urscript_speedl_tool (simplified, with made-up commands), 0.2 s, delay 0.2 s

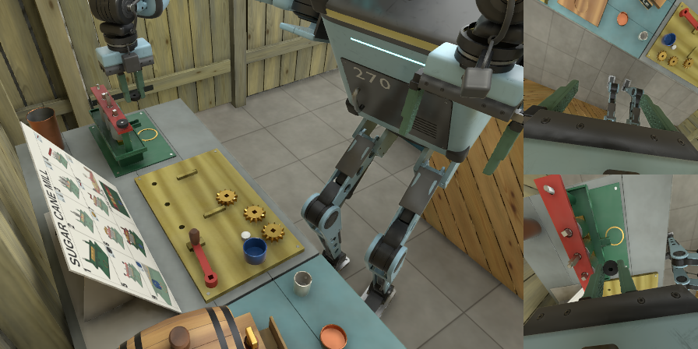R -294 505 832, 1 100 -1, 82 0 57, 24. L 261 326 427, 0 100 0, -73 0 68, 110. Base. Camera 641, 2 67 74, 100 -2 0

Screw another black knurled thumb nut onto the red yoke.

right: speedl(in_tool([0.159, 0.001, -0.034, -0.04, 0.05, -1.70]), a=5)
right: rq_move(254)
left: speedl(in_tool([0.000, 0.000, 0.000, 0.00, 0.00, 0.00]), a=5)
left: rq_move(0)
set_base([0.000, 0.000, 0.00])
